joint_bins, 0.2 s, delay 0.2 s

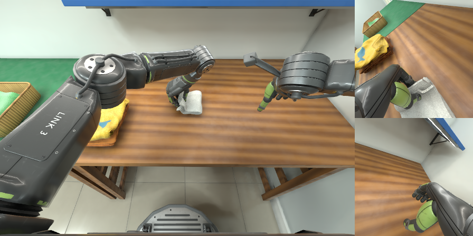R joints 121 60 -118 130 -121 90 -70, 448 -290 136, 13 -1 -99, 76 -64 10, 61, tips 15 9 124, 21 85 125, 4 85 125, -13 85 122, -28 87 109. L joints 92 -8 -106 50 81 -96 143, 569 -12 24, 8 -18 -98, -12 -98 17, 8, tips 14 -27 125, 21 -50 125, 4 -51 128, -13 -49 122, -28 -49 109. Torso joints 305. Base. Head 0 52. Camera 97 -2 487, 62 0 -78, 0 -100 0

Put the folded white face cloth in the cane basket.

128 128 128 128 128 128 128 161 128 128 128 128 128 128 128 128 128 128 128 128 128 128 128 127 129 143 129 119 116 127 0 128 128 128 128 128 128 128 128 128 128 128 128 128 128 128 128 128 128 128 128 128
